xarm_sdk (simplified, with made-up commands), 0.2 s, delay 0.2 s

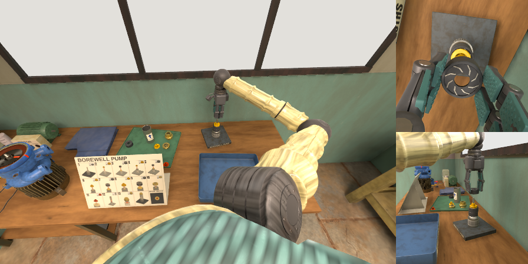R 431 -787 231, 0 0 -100, 64 -77 0, 48. Base. Head -55 45. Camera 96 -100 849, 40 -56 -72, -82 -57 -1
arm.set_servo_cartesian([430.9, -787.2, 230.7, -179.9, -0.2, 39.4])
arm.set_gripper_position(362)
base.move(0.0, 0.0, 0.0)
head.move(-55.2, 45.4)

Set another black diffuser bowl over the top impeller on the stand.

arm.set_servo_cartesian([429.4, -786.5, 218.7, -179.9, 0.1, 39.4])
arm.set_gripper_position(335)
base.move(-0.1, 0.0, 0.0)
head.move(-55.1, 45.4)
